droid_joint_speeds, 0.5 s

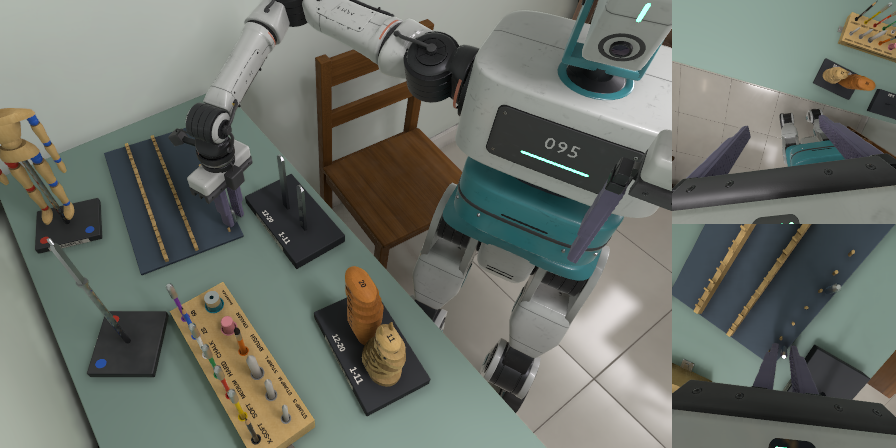R joints 65 102 -84 107 -90 72 98, 296 -543 28, 0 0 -100, -100 5 0, 21. L joints 152 29 -111 93 143 -101 59, 349 128 417, 0 0 -100, 0 -100 0, 128. Torso joints 356. Base. Camera 761 -12 884, -52 -31 -80, -51 86 0

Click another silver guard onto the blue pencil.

[0.00, 0.00, 0.00, 0.00, 0.00, 0.00, 0.00, 1.00, 0.00, 0.00, 0.00, 0.00, 0.00, 0.00, 0.00, 0.00, 0.000, 0.000, 0.000, 0.000]
